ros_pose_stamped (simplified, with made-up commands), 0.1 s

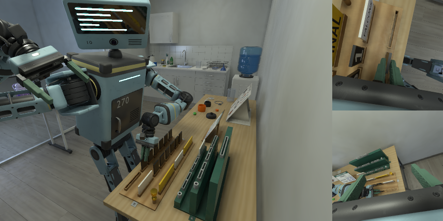R 222 -402 519, 74 18 -64, 1 -97 -25, 110. L 239 -101 69, 0 -37 -93, -100 1 0, 11. Base. Camera 660 -675 632, -42 82 -38, 89 45 -1
right_pose: {position: {x: 0.2218, y: -0.4018, z: 0.5190}, orientation: {x: -0.906, y: 0.048, z: -0.404, w: 0.120}}
right_gripper: {position: 0.1100}
left_pose: {position: {x: 0.2390, y: -0.1012, z: 0.0691}, orientation: {x: 0.692, y: -0.697, z: 0.131, w: 0.133}}
left_gripper: {position: 0.0109}
base: {forward: 0.0000, left: 0.0000, turn_left: 0.000}

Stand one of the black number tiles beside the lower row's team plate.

left_pose: {position: {x: 0.2386, y: -0.1014, z: 0.0689}, orientation: {x: 0.692, y: -0.697, z: 0.131, w: 0.133}}
left_gripper: {position: 0.0000}
base: {forward: -0.0001, left: 0.0001, turn_left: 0.000}
